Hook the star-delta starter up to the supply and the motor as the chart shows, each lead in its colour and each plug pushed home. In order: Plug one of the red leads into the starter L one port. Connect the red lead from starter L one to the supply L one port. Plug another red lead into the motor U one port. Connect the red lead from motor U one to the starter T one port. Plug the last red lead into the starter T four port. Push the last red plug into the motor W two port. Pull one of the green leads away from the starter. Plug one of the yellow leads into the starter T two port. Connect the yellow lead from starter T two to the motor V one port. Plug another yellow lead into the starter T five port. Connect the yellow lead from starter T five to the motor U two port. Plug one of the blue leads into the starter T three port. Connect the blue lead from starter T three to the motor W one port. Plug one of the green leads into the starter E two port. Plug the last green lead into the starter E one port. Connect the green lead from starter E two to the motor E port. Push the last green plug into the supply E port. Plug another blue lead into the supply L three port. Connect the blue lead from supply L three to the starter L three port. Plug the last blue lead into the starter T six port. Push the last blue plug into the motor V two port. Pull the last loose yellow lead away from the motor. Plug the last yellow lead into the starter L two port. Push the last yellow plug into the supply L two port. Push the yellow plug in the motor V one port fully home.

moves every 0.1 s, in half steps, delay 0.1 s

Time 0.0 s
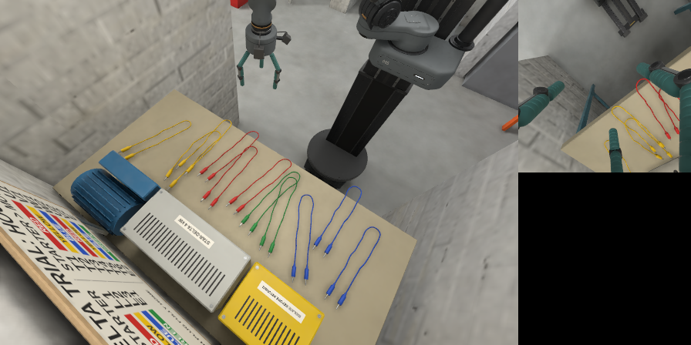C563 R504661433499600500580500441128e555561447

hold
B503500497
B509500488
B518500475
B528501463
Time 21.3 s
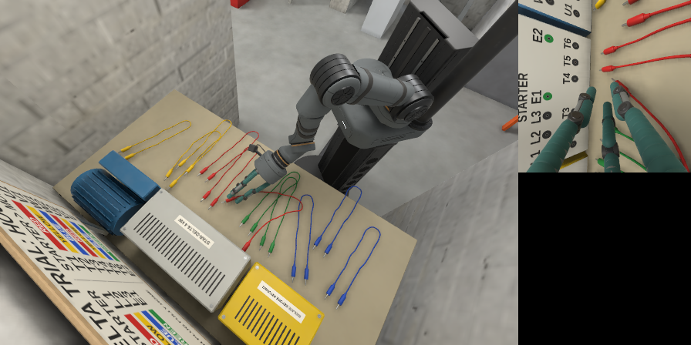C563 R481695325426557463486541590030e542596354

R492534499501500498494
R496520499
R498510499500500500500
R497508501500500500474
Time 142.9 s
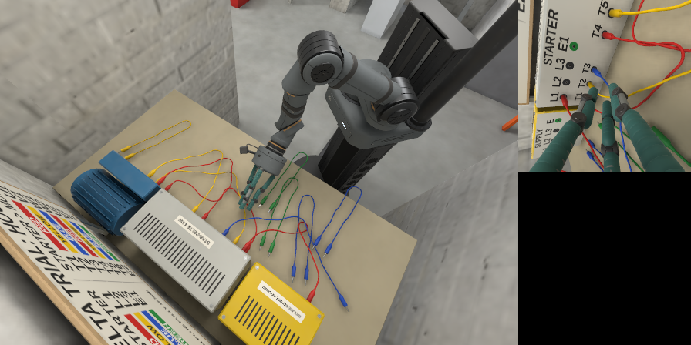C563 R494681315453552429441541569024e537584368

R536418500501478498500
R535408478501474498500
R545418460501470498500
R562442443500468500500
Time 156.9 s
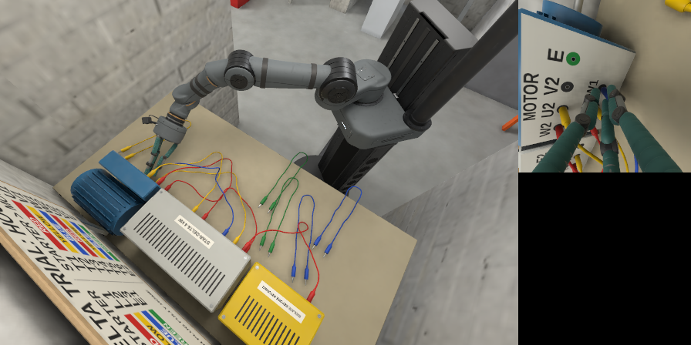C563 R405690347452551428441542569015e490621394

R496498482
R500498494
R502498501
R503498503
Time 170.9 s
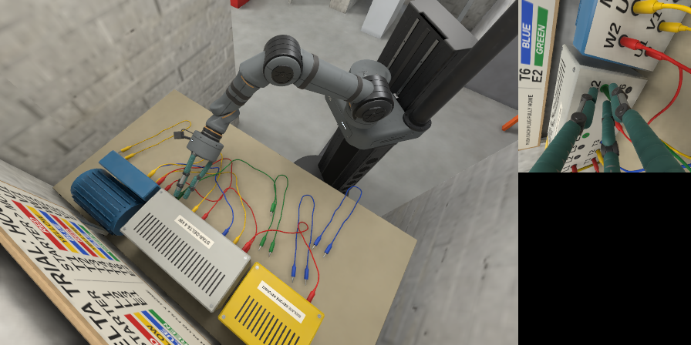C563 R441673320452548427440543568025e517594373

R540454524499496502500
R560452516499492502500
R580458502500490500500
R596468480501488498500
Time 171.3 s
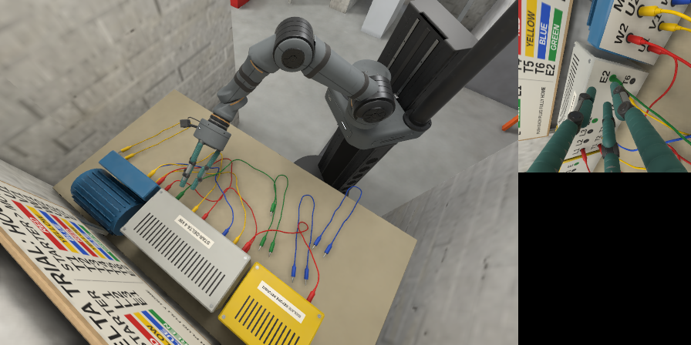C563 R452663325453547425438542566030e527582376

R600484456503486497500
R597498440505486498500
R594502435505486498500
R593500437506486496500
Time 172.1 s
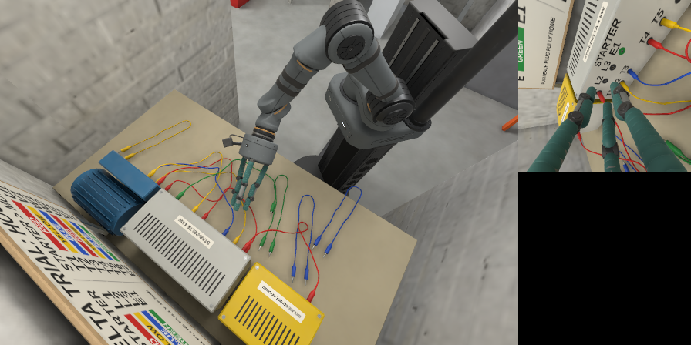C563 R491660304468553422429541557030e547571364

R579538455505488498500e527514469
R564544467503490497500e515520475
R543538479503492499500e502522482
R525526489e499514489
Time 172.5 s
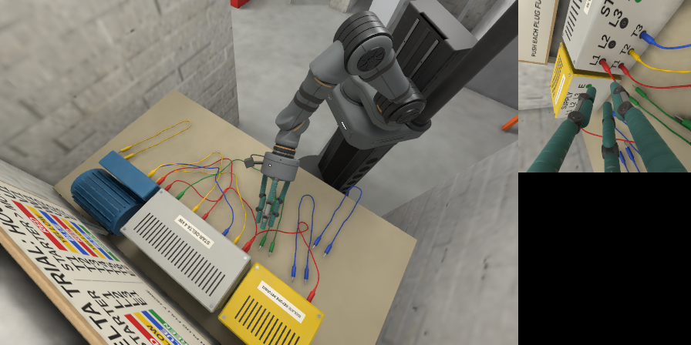C563 R510668293476557421424540552030e553574357

R510512497501498498500e499506496
hold
R500498500
hold
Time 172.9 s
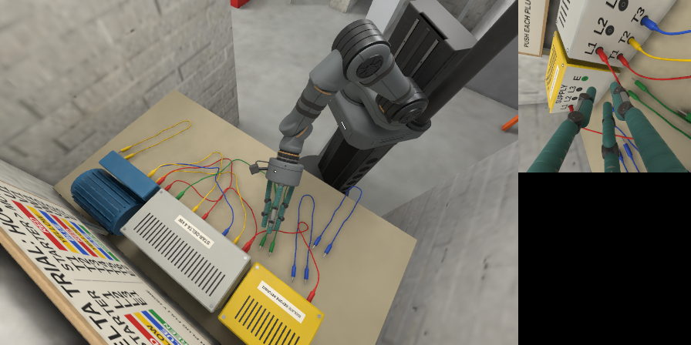C563 R512671292478557421424540551030e553575356

hold
R502504518500506500494
R505512535500512500500
R507530542499514502500
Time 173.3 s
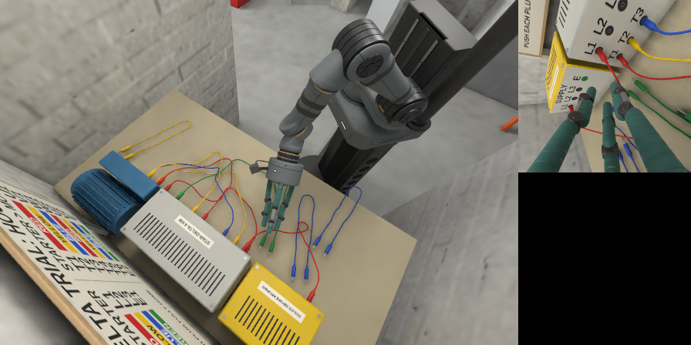C563 R512671295475557422425540553026e554575358

R506552538500512500500
R501574522500508500500
R497582503
R497580490
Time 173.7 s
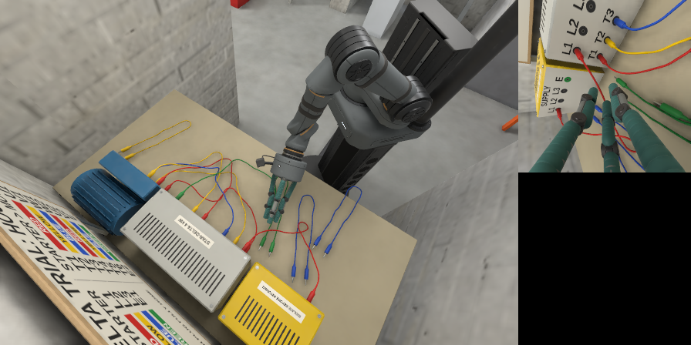C563 R513681301470556423429540558024e550583360

R495564484
R491540470
R487520458
R486512455
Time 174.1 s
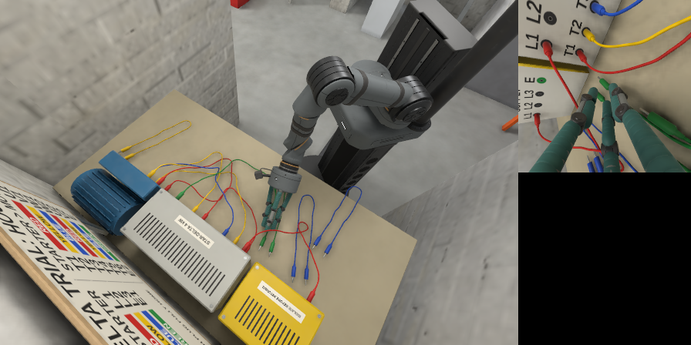C563 R511696296470556423429540558024e544597353

R487512458
R490518473
R496522488
R499516497
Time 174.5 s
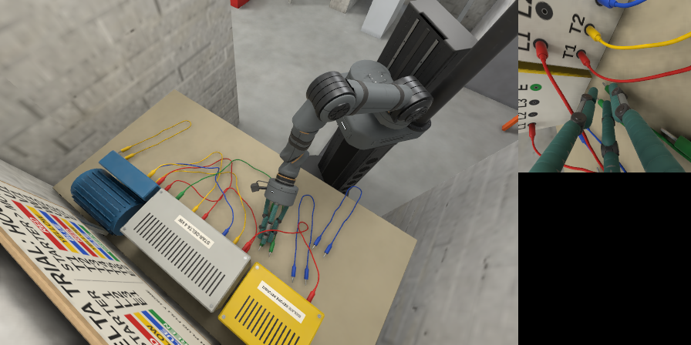C563 R509699288470557423429540558024e544600349

R500506500
hold
hold
R500506500503500499490
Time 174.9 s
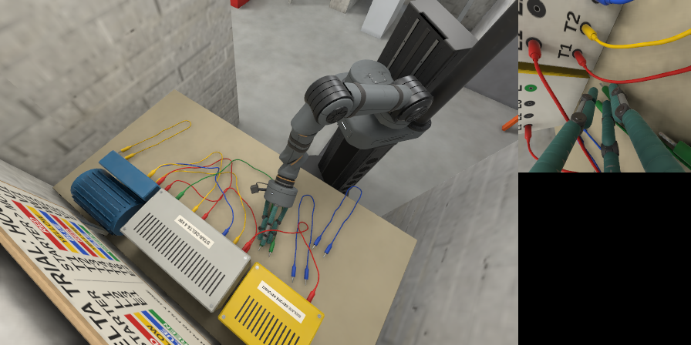C563 R509700288469556423429540558023e543601348

R500506500503500499490
R500506500500502500490
R497504501500502500482
R498504499
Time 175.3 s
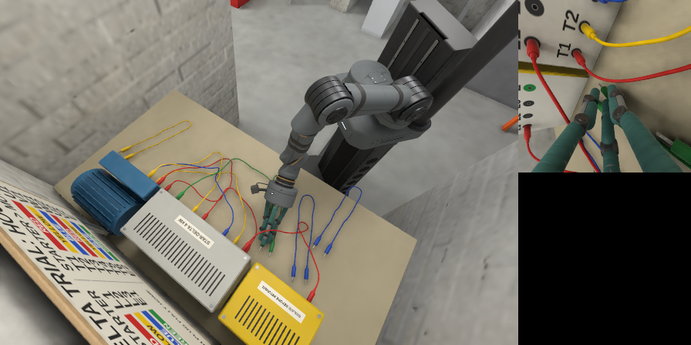C563 R509701288469556423429541558017e543602348

hold
hold
hold
hold
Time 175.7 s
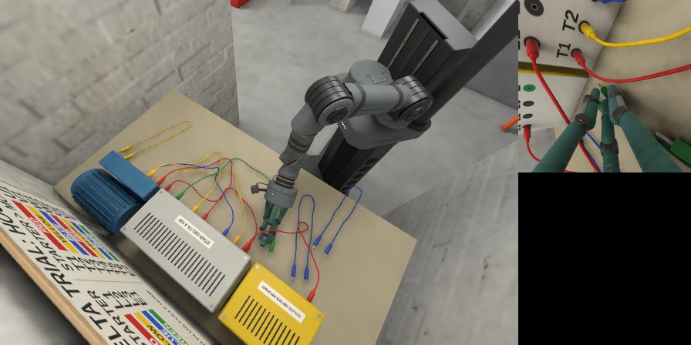C563 R509701288470557423429541558016e543601348

hold
R505498516
R512490534
R521480545
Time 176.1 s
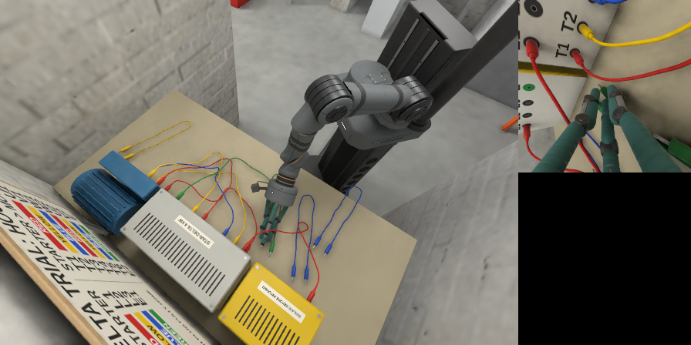C563 R510701290469557424430540559016e543601349

R525474551
R524460553
R519444551
R502424537500502500500
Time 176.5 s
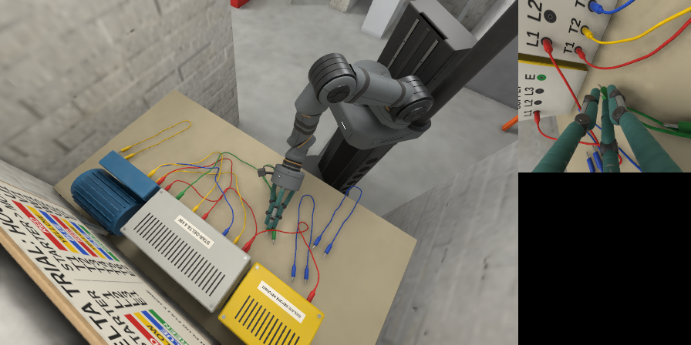C563 R515691303469557424430540559016e546591360

R485408520500506500500
R470400507500508500500e536412506
R460402501498508499500e537422504
R438418502498510499500
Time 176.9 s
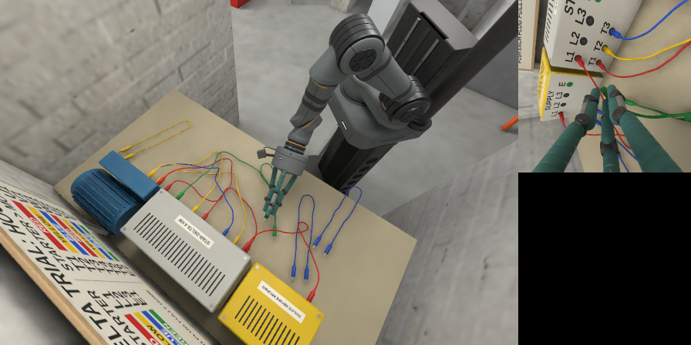C563 R509670306464557426433540563016e554572363

R416438503497510501500
R401464506495510502500
R394492508495510502500
R400522508497510501500
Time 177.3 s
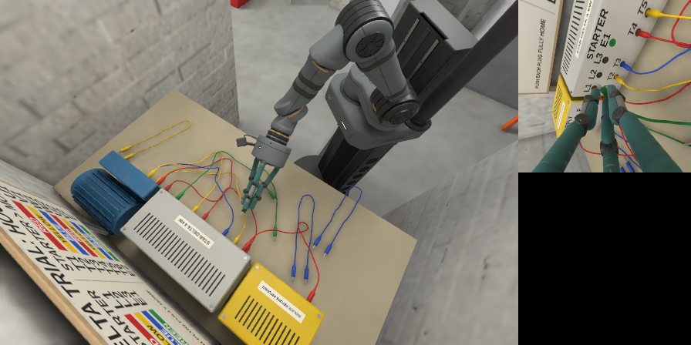C563 R489662307459555428438541567016e549570363

R416544505500510500500
R439548500502508501500
R457544496504508499500
R472530488
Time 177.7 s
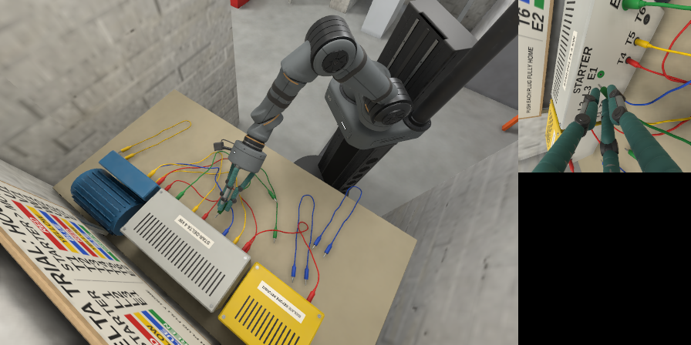C563 R475670307456556430442541570016e539577362

R480518485
R491508489
hold
hold
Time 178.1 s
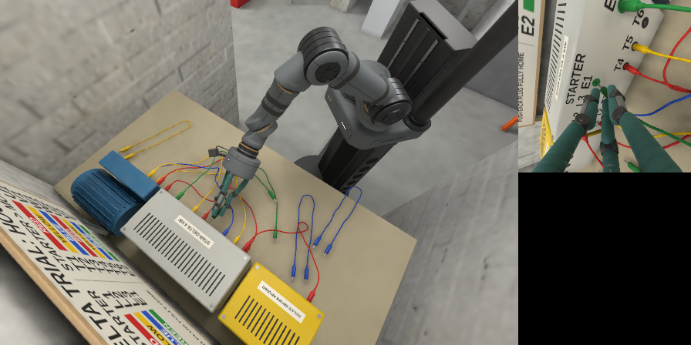C563 R472674305455557432443540571016e536581360

hold
R500502500
R498502499
R496500494
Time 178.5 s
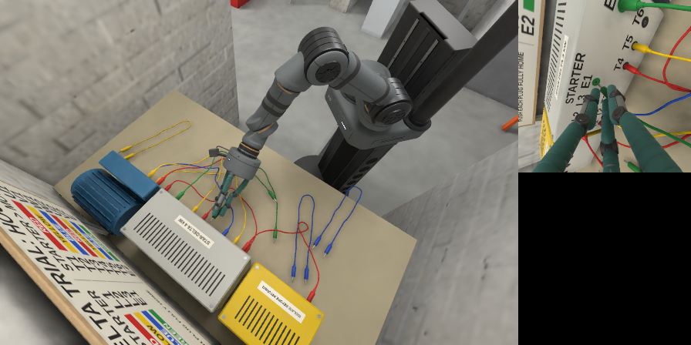C563 R472674305455557431443540571016e536581360

R493500489
R491500489
R492500491
R494500492
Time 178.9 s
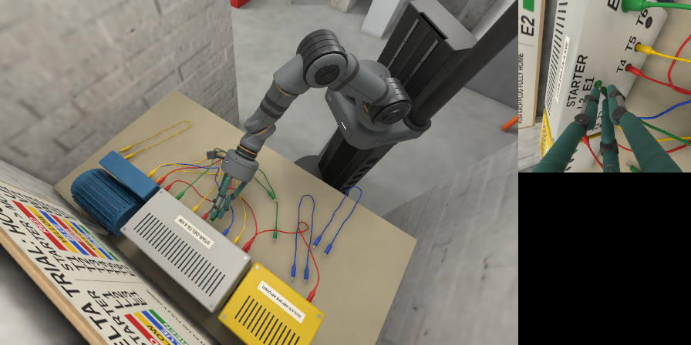C563 R470674303455557432443540571016e535582358

R494500492
R496500494
hold
hold
R498500495497500503500
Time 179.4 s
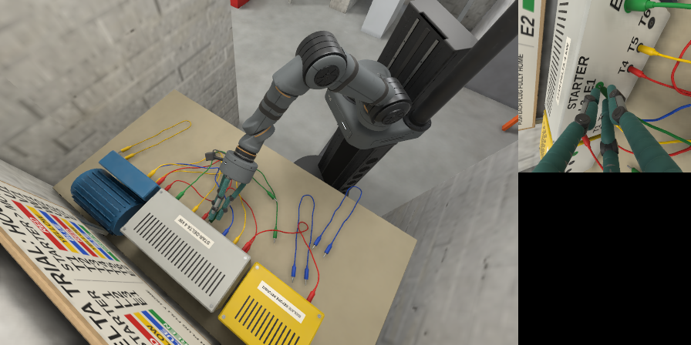C563 R469674302455557432443540572016e535582358

R494500492494500504500
R494500492494500506500
R494498492494500506500
R496498492492500506500
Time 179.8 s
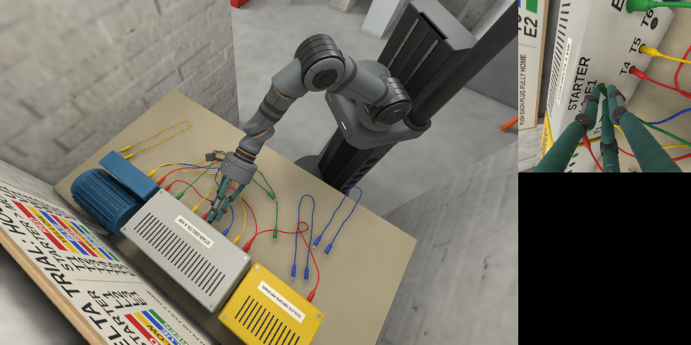C563 R469674301453554430442541570016e534584358

R493498489
R491498482496498505500
R489498475497500503500
R489498475
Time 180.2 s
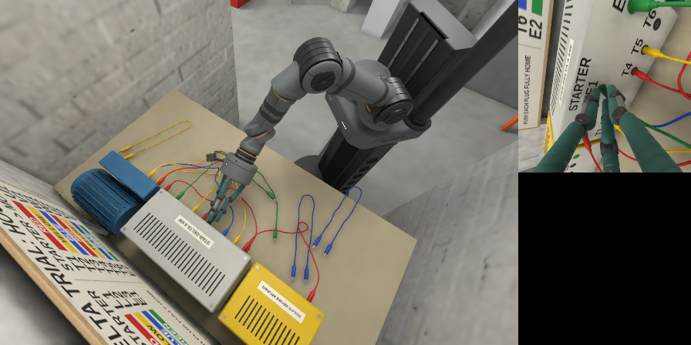C563 R468674300452551428441542569016e534586357

R495500484
R498500493
R502500501
R504500501
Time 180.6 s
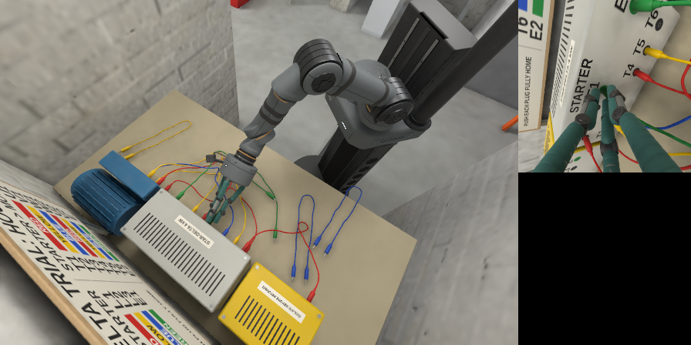C563 R468674300451550429442542570015e534586357

hold
hold
R502498501500498500515
R504498501500498500508
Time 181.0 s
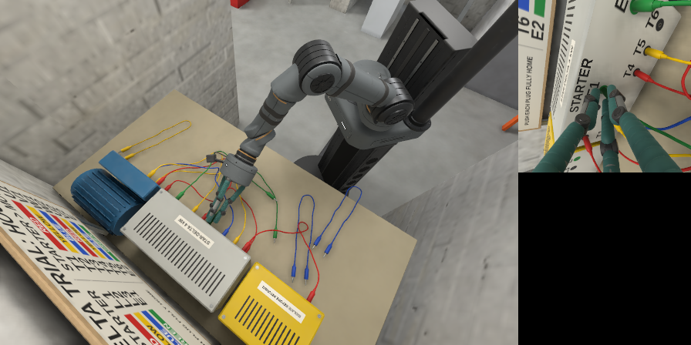C563 R468674300451550428441542569015e534587358

R502500501
hold
R502494505500500500506
R510480514
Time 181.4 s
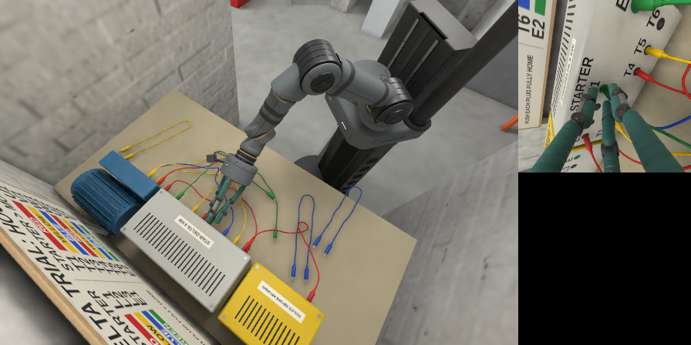C563 R468674300452550428441542569024e534586358

R518466523500496500500
R525460525500490500500
R528462529500482500500
R535466529503472499500
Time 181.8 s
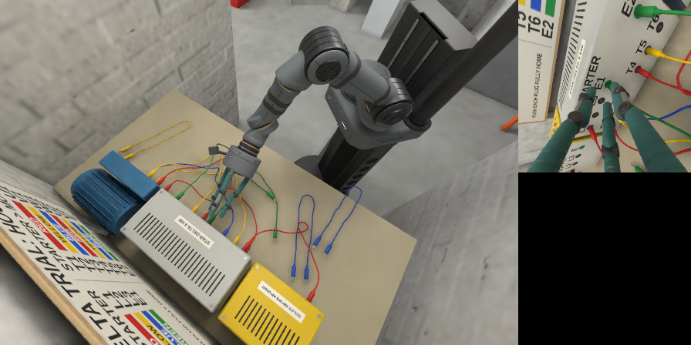C563 R473666305455549426437542566030e537579363

R540472531503466499500
R545480534498462499500
R550488538496462499500
R552496541496462499500
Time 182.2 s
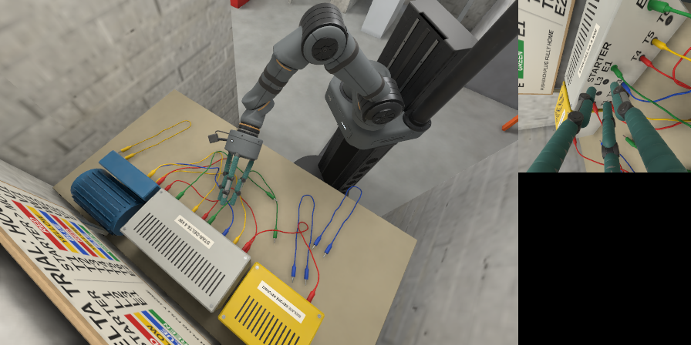C563 R482661312474550417423541549030e533575373

R552500539496462501500
R552500539496462501500
R550504538496462499500
R548508538496462499500e469524528
